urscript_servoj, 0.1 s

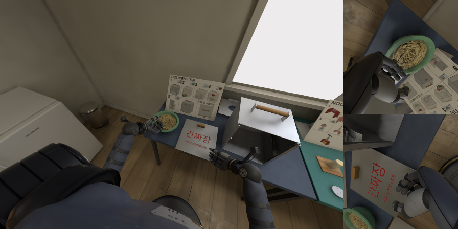R joints -3 13 -17 111 30 -68 120, 469 -55 112, 37 89 -27, 22 -37 -90, 20, tips 15 29 124, 21 64 125, 4 65 125, -12 65 121, -28 67 109. L joints -14 12 13 122 31 -63 161, 494 300 182, 97 -23 -6, 6 -1 100, 21, tips 15 -29 124, 21 -65 126, 4 -65 125, -12 -66 122, -28 -67 109. Torso joints 784. Base. Head 25 48. Camera 121 34 733, 60 28 -75, 43 -90 0
servoj([-0.0485, 0.2192, -0.2999, 1.9289, 0.5305, -1.1848, 2.0943]) # right
rq_move(201) # right
set_thumb([0.015, 0.029, 0.124]) # right
set_index([0.021, 0.064, 0.125]) # right
set_middle([0.004, 0.065, 0.125]) # right
set_ring([-0.012, 0.065, 0.121]) # right
set_little([-0.028, 0.067, 0.109]) # right
servoj([-0.2441, 0.2100, 0.2316, 2.1377, 0.5404, -1.1003, 2.8098]) # left
rq_move(199) # left
set_thumb([0.015, -0.029, 0.124]) # left
set_index([0.021, -0.065, 0.126]) # left
set_middle([0.004, -0.065, 0.125]) # left
set_ring([-0.012, -0.066, 0.122]) # left
set_little([-0.028, -0.067, 0.109]) # left
set_torso([0.784])
set_base([0.000, 0.000, 0.0000])
set_head([0.4412, 0.8435])

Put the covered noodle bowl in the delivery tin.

servoj([0.0471, 0.1976, -0.4286, 1.8219, 0.5465, -1.1238, 2.2414]) # right
rq_move(200) # right
set_little([-0.028, 0.068, 0.109]) # right
servoj([-0.3562, 0.2041, 0.2792, 2.1345, 0.5688, -1.0296, 2.7801]) # left
rq_move(198) # left
set_thumb([0.015, -0.028, 0.124]) # left
set_middle([0.004, -0.064, 0.124]) # left
set_base([0.000, 0.000, 0.0003])
set_head([0.4397, 0.8435])
